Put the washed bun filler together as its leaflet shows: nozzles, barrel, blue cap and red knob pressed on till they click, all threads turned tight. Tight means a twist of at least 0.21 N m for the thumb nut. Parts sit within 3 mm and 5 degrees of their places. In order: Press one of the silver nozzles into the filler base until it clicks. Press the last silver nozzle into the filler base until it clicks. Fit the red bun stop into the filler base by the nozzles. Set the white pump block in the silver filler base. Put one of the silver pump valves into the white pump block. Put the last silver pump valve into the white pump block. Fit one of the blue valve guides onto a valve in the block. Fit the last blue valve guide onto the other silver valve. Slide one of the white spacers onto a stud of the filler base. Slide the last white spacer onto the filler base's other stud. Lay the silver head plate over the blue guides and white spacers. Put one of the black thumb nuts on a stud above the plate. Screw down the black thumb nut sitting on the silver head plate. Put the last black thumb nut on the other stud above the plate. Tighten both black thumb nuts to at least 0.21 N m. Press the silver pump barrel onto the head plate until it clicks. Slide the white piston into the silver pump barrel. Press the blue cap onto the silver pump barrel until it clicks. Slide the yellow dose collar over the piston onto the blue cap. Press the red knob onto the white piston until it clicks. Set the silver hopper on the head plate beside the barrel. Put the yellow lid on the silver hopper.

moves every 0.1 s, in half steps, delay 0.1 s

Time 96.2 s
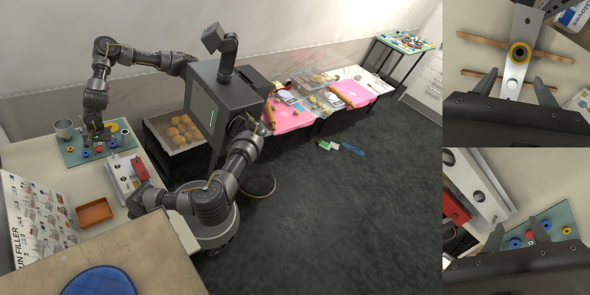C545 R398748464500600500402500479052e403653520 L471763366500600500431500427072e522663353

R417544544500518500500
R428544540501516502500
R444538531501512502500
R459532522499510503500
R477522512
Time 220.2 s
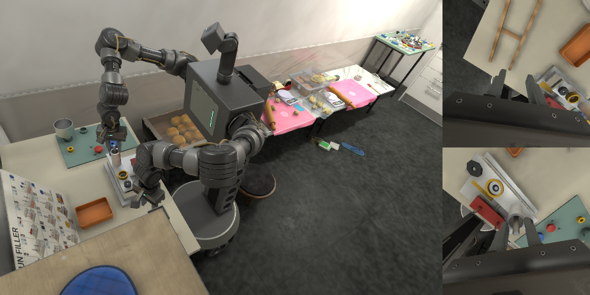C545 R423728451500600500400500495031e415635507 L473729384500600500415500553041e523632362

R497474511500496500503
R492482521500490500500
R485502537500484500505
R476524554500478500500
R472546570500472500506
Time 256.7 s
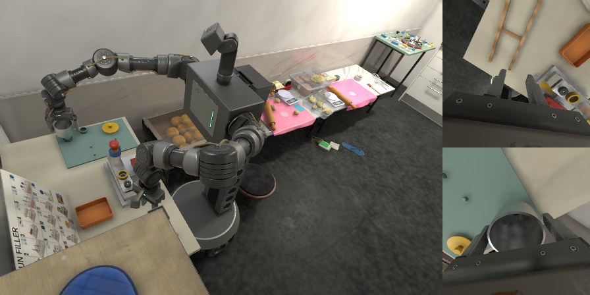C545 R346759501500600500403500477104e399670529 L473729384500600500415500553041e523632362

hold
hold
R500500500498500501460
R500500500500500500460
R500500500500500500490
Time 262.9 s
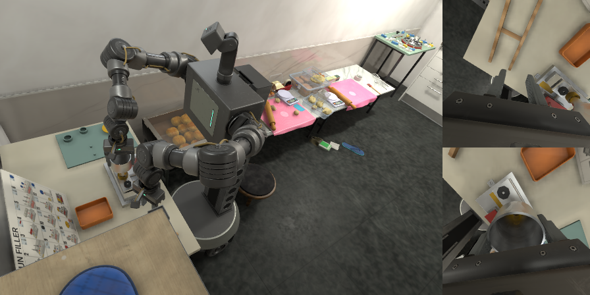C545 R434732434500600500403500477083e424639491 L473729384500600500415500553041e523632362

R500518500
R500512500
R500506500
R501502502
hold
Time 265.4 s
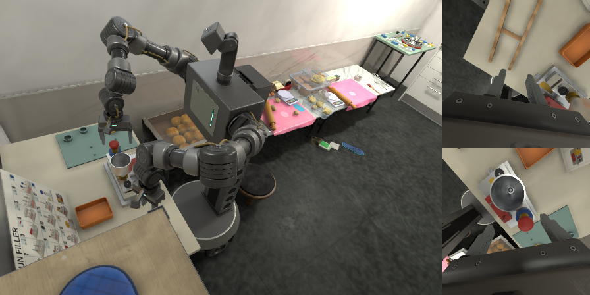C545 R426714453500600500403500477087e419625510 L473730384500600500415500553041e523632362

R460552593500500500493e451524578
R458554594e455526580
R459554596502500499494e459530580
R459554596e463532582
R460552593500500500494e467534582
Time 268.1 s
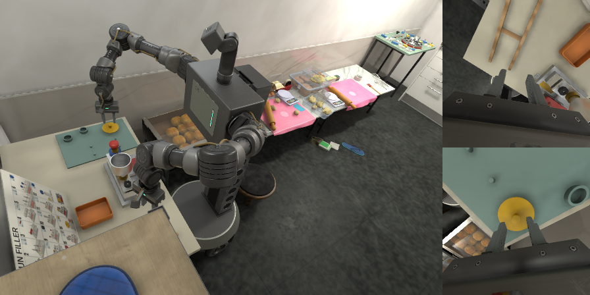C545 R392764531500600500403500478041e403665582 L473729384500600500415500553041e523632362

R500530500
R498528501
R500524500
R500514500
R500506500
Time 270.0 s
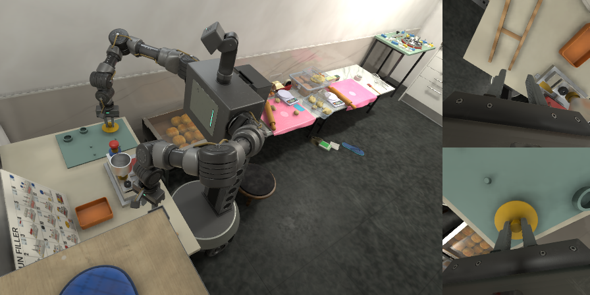C545 R392769530500600500403500478021e403669582 L472729384500600500415500553041e523632362

R500428500
R500414500
R500404500e511448510
R501402497e512434505
R506406490e511428496
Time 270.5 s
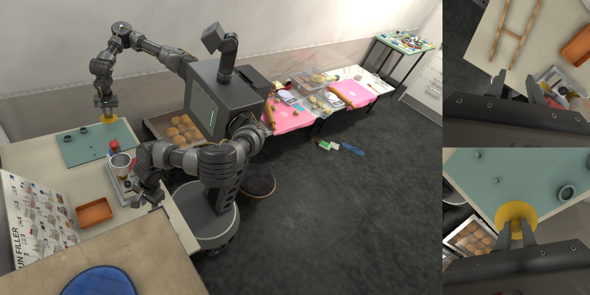C545 R392746530500600499403500478021e406657586 L472729384500600500415500553041e523632362

R510414478e509430483
R519426461e504434467
R524436442e498442450
R532450425e493454432
R538460410e490460420
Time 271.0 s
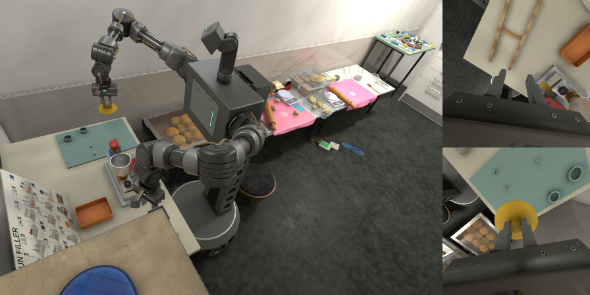C545 R397728519500600500403500478021e406641576 L473729384500600500415500553041e523632362

R542464403e492460412
R543466400e501450404
R545466399e508450403
R544468402e510460403
R544468402e512470407
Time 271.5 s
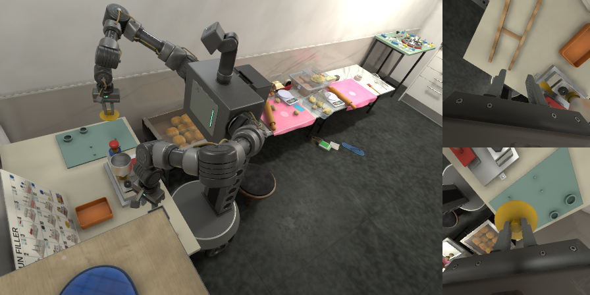C545 R407720496500600500403500478021e407630552 L473729384500600500415500553041e523632362

R543468400e516474405
R544468402e521476406
R543468400e527478408
R542468403e532480409
R543466400e538480408
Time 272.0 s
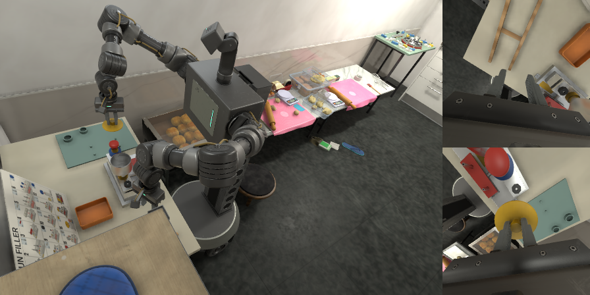C545 R419711468500600500403500478021e413624527 L473730384500600500415500553041e523632362

R544466402
R542468403
R541472404
R539478409
R534494424
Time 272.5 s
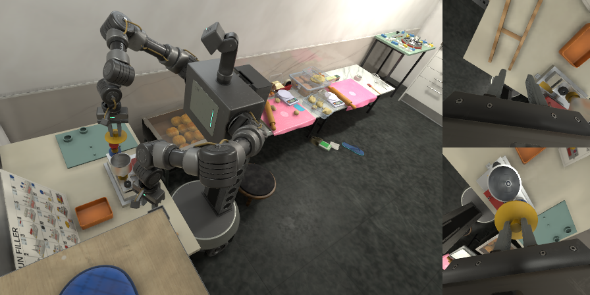C545 R429704446500600500403500478021e425621505 L473729384500600500415500553041e523632362

R526512443
R517534462
R508548479e502526471
R504554491e494526482
R501548497
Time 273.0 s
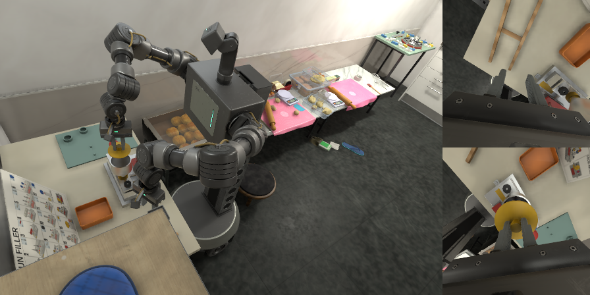C545 R434712434500600500403500478021e429626494 L472729384500600500415500553041e523632362

R500534500
R498520501
hold
R501502502
hold
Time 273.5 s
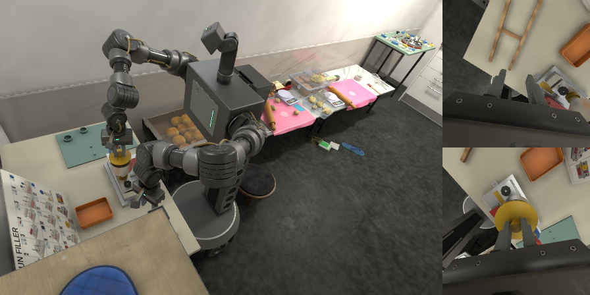C545 R434717434500600500403500478021e427629494 L473729384500600500415500553041e523632362

hold
R500502500
R500508500
R501514502
R501518502
R501518502
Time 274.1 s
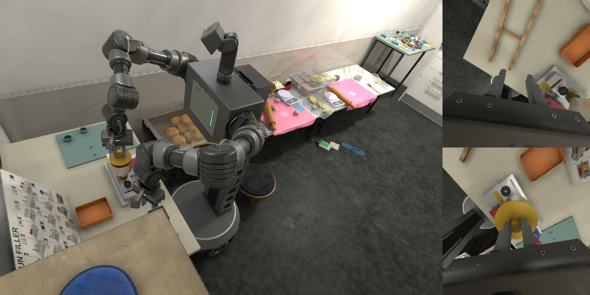C545 R434720434500600500403500478021e426631493 L473729384500600500415500553041e523632362

R500518500
R500512500
R500508500
hold
hold
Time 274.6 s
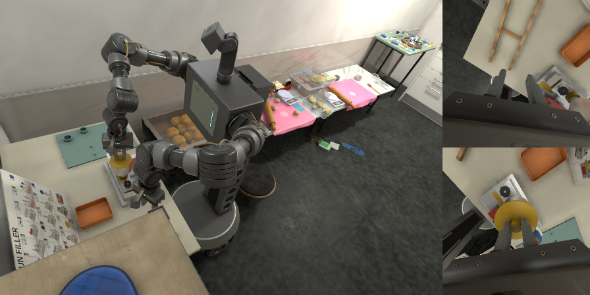C545 R434722434500600500403500478021e426633493 L473729384500600500415500553041e523632362

R500502500500500500520
hold
hold
hold
hold
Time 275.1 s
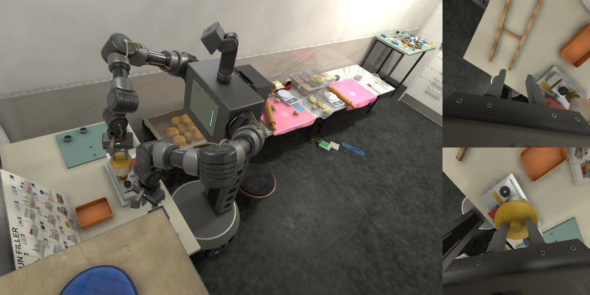C545 R434723434500600500403500478041e426633493 L473730384500600500415500553041e523632362

hold
R501494502
R500488500
R498478504
R494468513
R485460530
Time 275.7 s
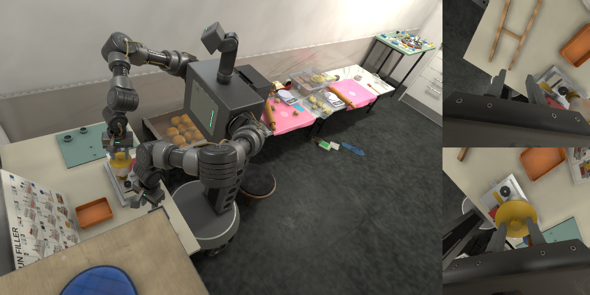C545 R434719435500600500403500478041e426631495 L473730384500600500415500553041e523632362

R474458546
R464464565
R456474582e468474579
R448482593e465478590
R444486598e465484595
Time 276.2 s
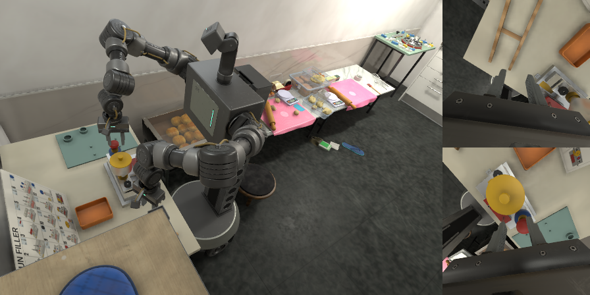C545 R425711450500600499403500478041e418624512 L473730384500600500415500553041e523632362

R445488600
R443488601
R445486600
R443486601e487494596
R445488600e493494595
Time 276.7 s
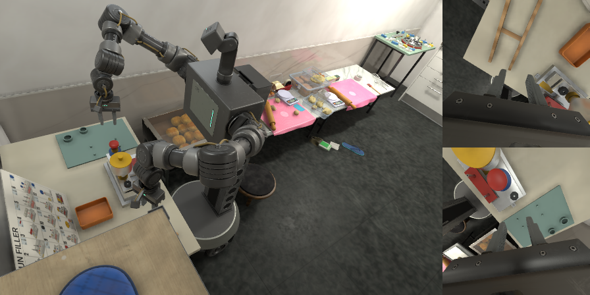C545 R409707478500600499403500478041e412622538 L472730384500600500415500553041e523632362

R445488600e497498593
R448490593e499504584
R450496588e501508576
R459502573e501510560
R468506556e500510544
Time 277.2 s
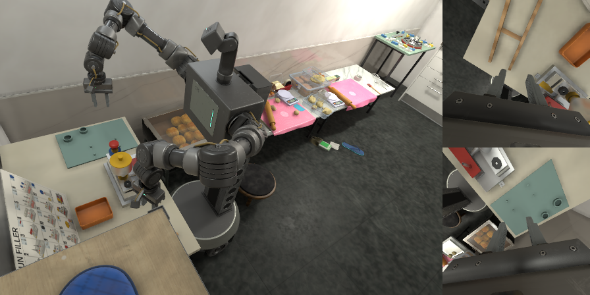C545 R397706499500600499403500478041e411624560 L473729384500600500415500553041e523632362

R480508537
R491510519
R495508508
hold
R500500500
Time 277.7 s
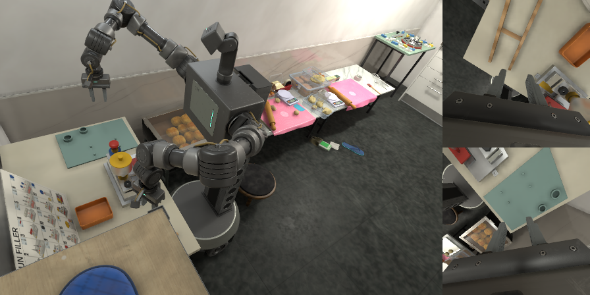C545 R393708506500600500403500478041e411625564 L473729384500600500415500553041e523632362

hold
hold
hold
hold
hold
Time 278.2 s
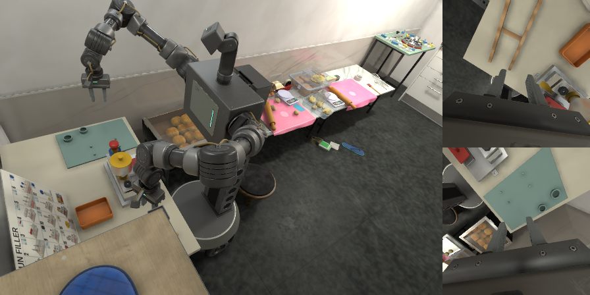C545 R394708506500600500403500478041e411625564 L473729384500600500415500553041e523632362

hold
hold
hold
hold
hold
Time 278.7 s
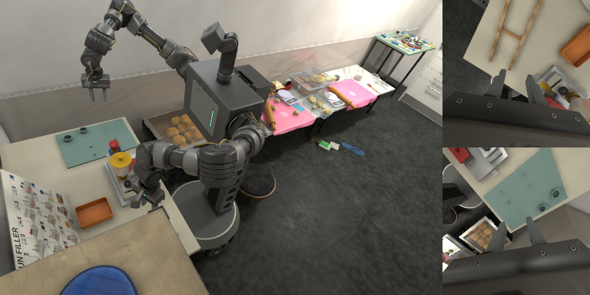C545 R394708506500600500403500478041e411625564 L473729384500600500415500553041e523632362

done
